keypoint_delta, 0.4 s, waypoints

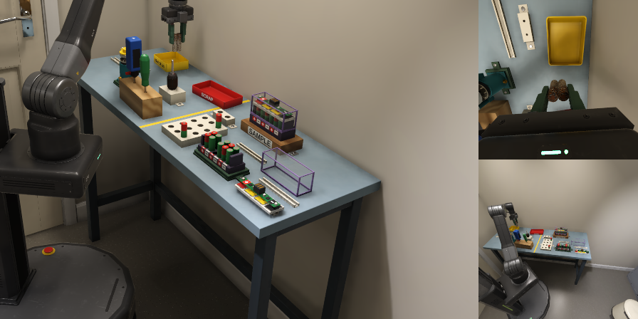R -185 710 2108, -1 100 -1, 81 1 59, 36. Base. Camera 849, 3 50 87, 100 -7 0

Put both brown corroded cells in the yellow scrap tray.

R483536559505500503498499498 B500500500
